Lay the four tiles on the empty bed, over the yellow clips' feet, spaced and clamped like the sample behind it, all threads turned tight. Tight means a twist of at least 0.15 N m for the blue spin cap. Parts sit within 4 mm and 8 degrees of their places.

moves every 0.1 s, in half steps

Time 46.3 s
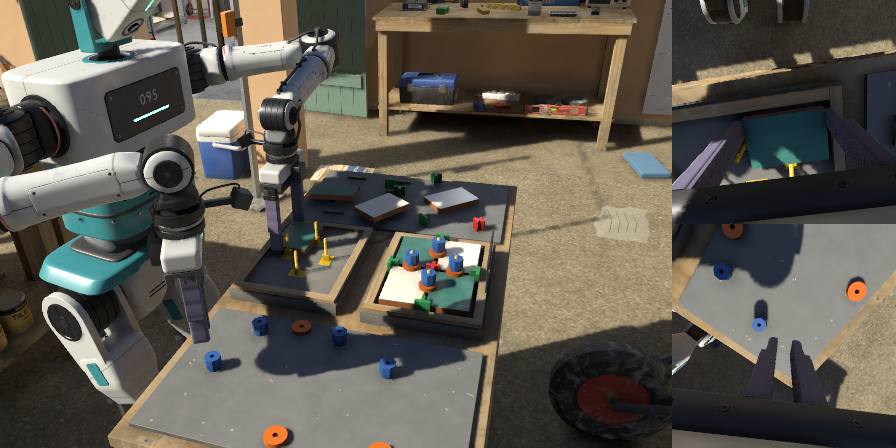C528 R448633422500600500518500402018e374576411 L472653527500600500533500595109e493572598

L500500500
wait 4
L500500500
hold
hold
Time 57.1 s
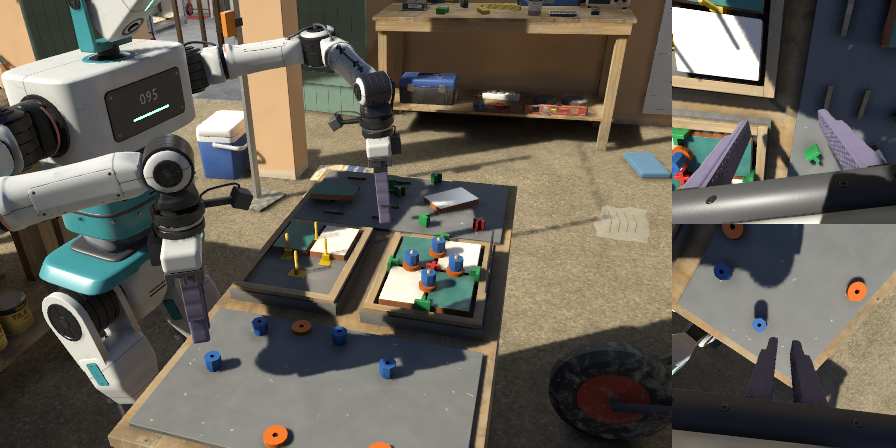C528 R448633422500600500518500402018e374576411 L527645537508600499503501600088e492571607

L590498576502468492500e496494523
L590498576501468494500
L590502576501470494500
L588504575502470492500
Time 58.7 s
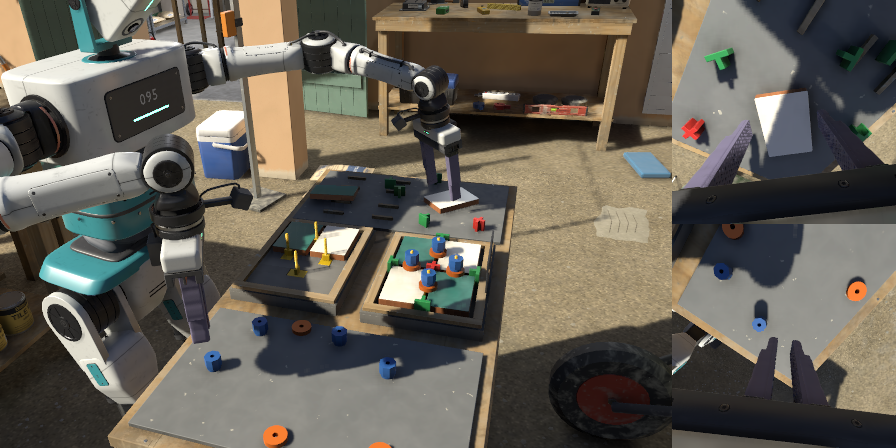C528 R448633422500600500518500402018e374576412 L562652567516598507460500592088e492576608

L499532502e500514500
L500520500e500510500
L500514500e498502499
L500508500e500502500
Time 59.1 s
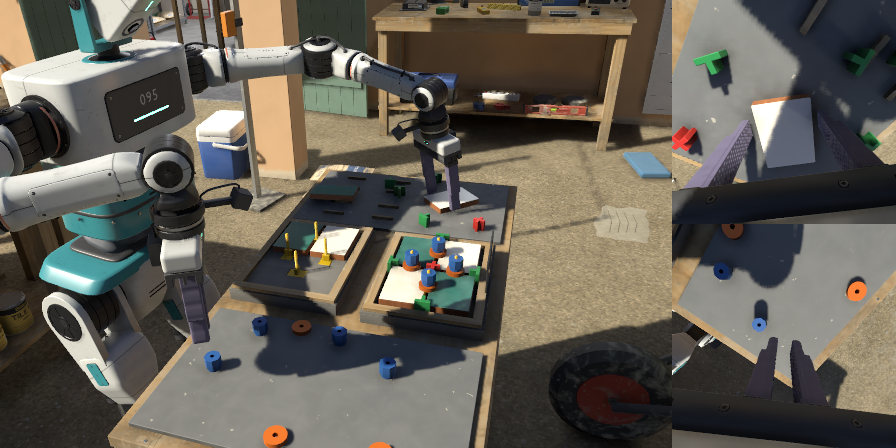C528 R448633422500600500518500402018e374576411 L562657568516598507460500592088e492578607

hold
hold
R500502500
L500500500500500500460
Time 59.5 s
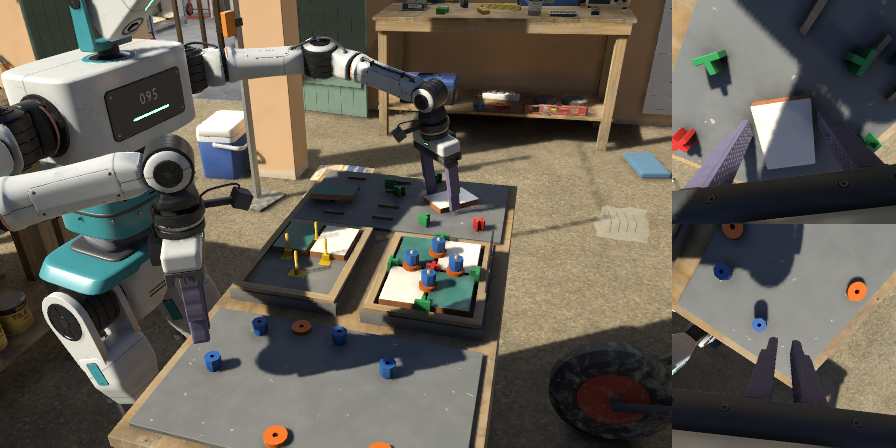C528 R448633422500600500518500402018e374576412 L562657568516598507460500592088e492578607

L500500500500500500460
L500500500500500500460
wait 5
L500500500500500500460
L500500500500500500490
L500500500500500500490
L500500500500500500490
hold
hold
hold
hold
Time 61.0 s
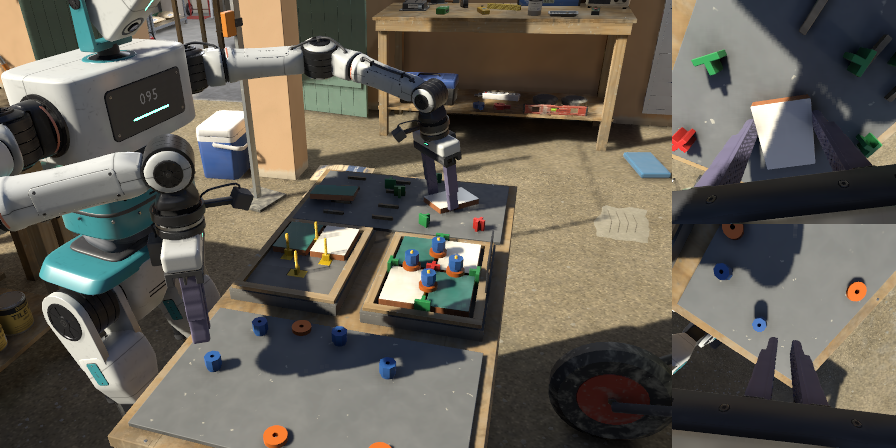C528 R448633422500600500518500402018e374576411 L562657568516598507460500592074e492578607

L498478499500502500500
L492458493500506500500
L469442477500522500500
L444442460500540500500
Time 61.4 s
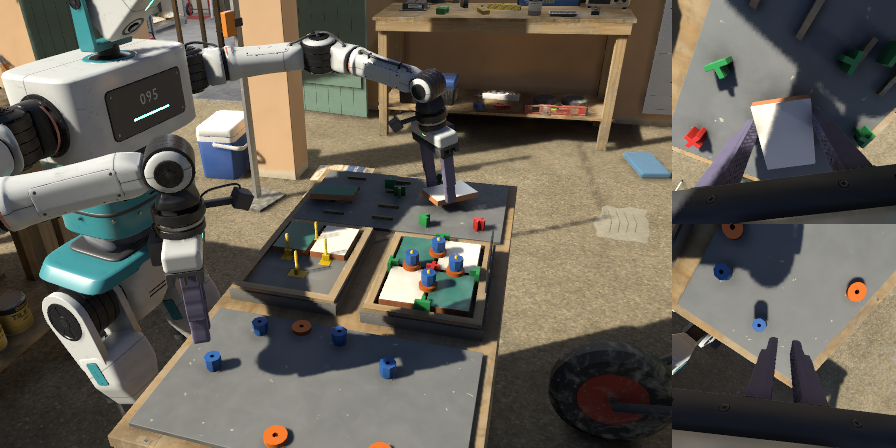C528 R448633422500600500518500402018e374576411 L559650565516598506468500595074e491575610

L426448445500554500500e488466537
L411460434500564500500
L404470430500570500500
L403476429499572502500
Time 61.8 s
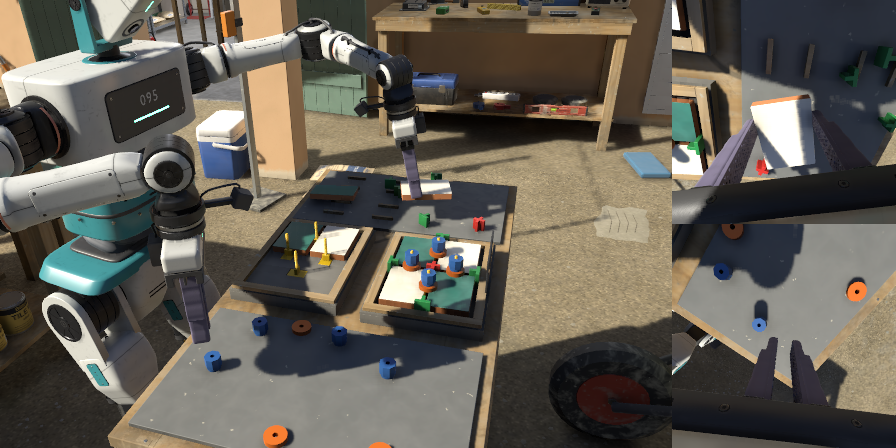C528 R448633422500600500518500402018e374576412 L541641552518598498513500599074e489569617

L400480430501572503500
L399484427502570501500e502488489
L399488427500570500500e504488481
L398490429499572502500e505490475
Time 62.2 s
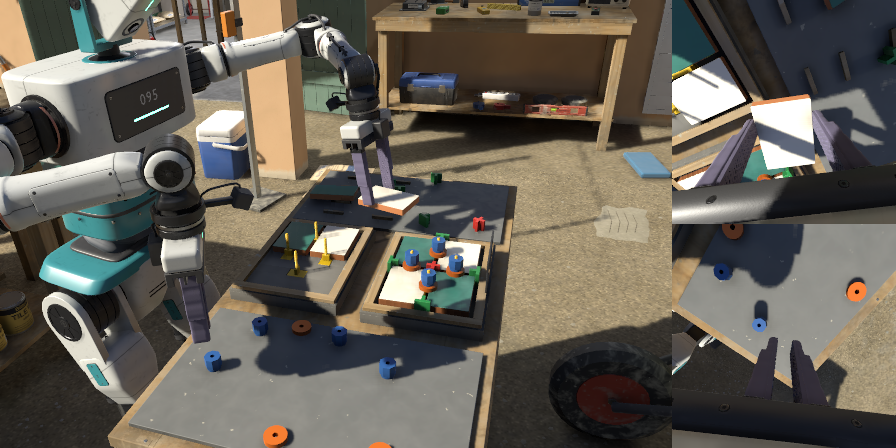C528 R448633422500600500518500402018e374576412 L519638536514598490562499578074e489567616

L398492429499572502500
L398492429499572502500
L397496430499570502500
L399498431500570500500
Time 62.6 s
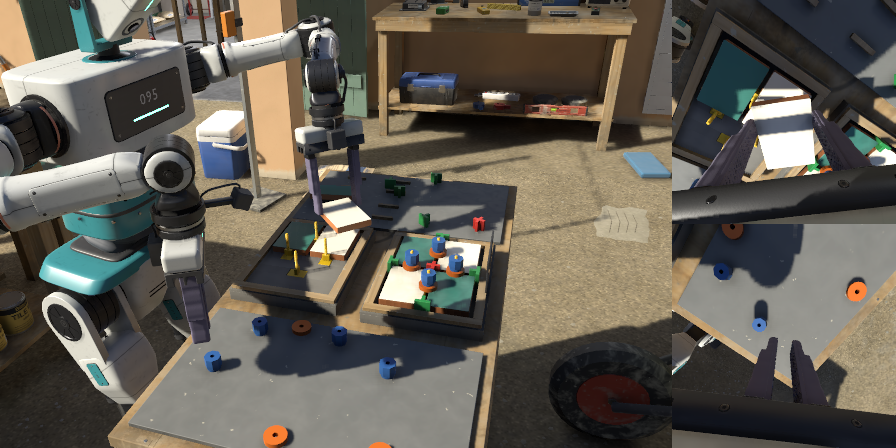C528 R448633422500600500518500402018e374576412 L496636521506599484594500534074e491567607

L400500432498570499500e505496436
L402502433497568501500e503500432
L413504442499560502500e501504436
L431508455499548502500e498508443
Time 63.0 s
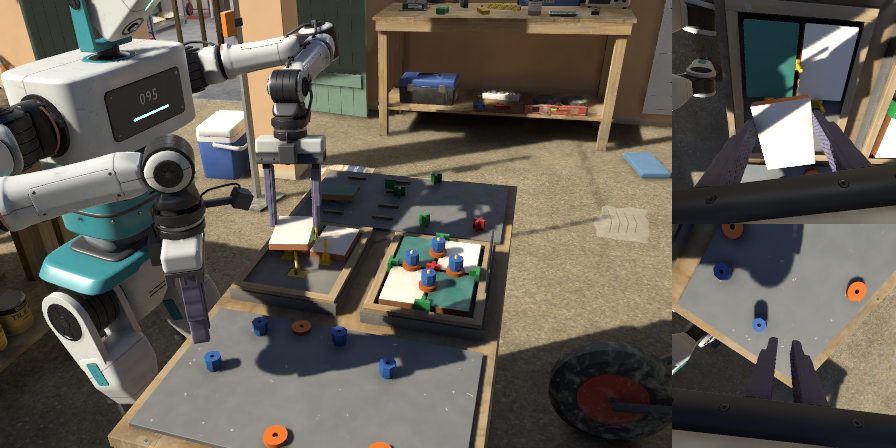C528 R448633422500600500518500402018e374576412 L475637507497599483599500483074e492567592

L454510471499530502500e498508464
L477514484498516499500e499510481
L491508495498508499500e500504493
L497502498
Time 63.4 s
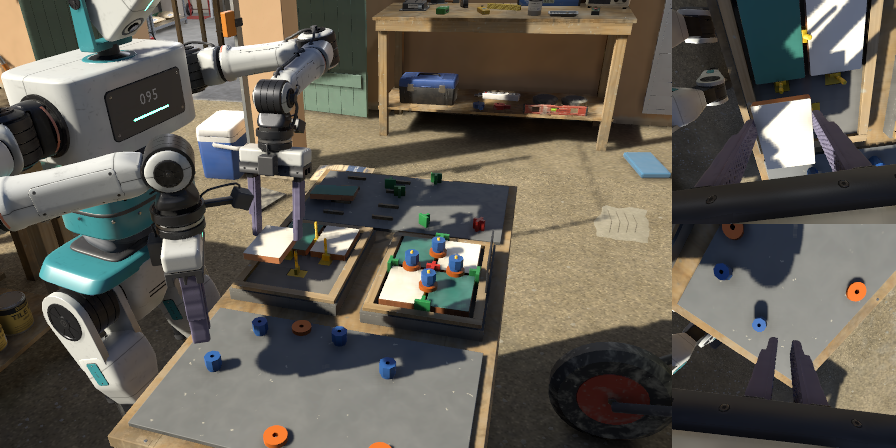C528 R448633422500600500518500402018e374576412 L469640503495598483595500467074e492569586

hold
hold
L502510501499498502500
L502522501
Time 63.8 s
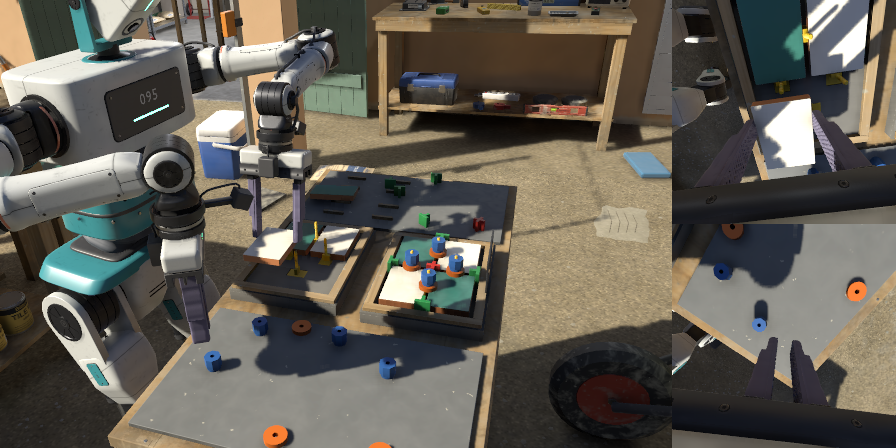C528 R448633422500600500518500402018e374576411 L469641502494598483595500468074e492569586

L502534501
L500540500
L500538500
L502532501
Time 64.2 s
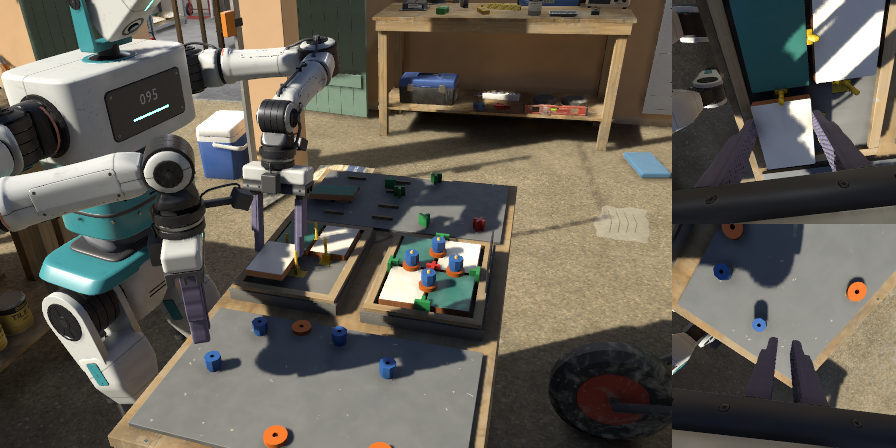C528 R448633422500600500518500402018e374576411 L469650502494598483595500468074e492574586

L503522502
L503512502
L503506502
L502504501
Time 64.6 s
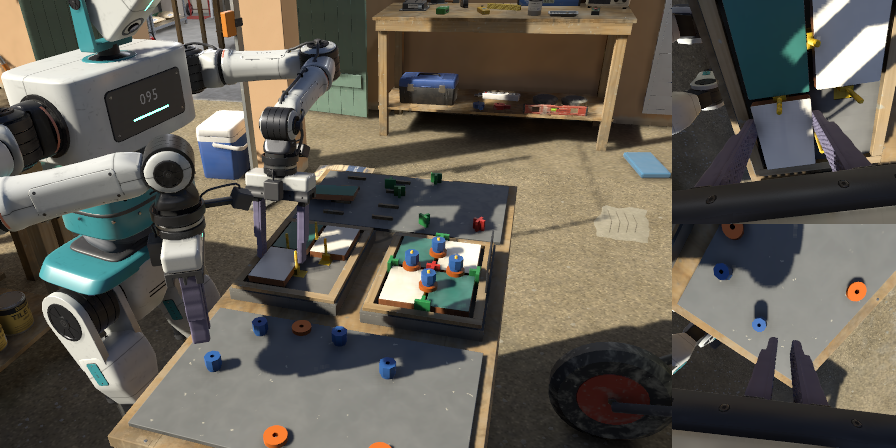C528 R448633422500600500518500402018e374576411 L470653503494598483595500468074e492576586

hold
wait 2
L498500499
hold
L498502499
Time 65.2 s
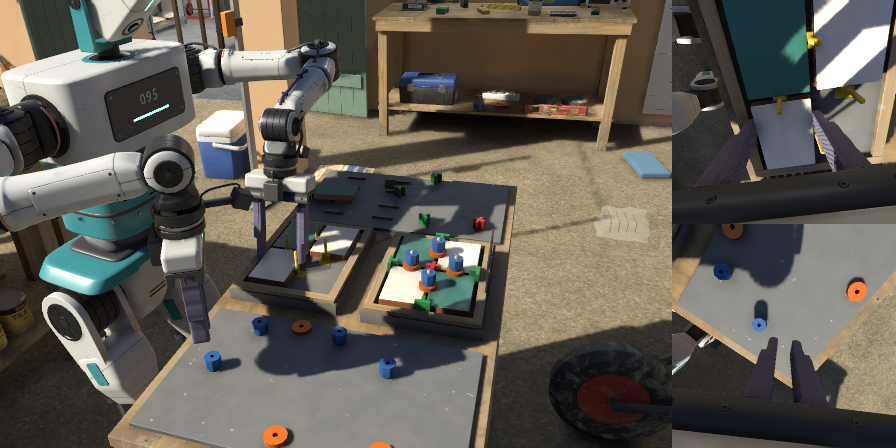C528 R448633422500600500518500402018e374576411 L469653503494598483595500468074e492576586

hold
hold
L500502500500500500511
hold
hold
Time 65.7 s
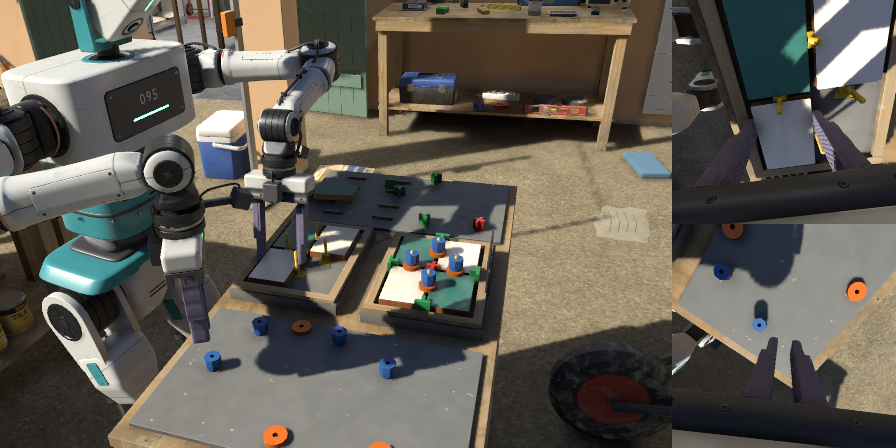C528 R448633422500600500518500402018e374576412 L469653503495598483595500468074e492576586

hold
hold
hold
L498498499
L500476500
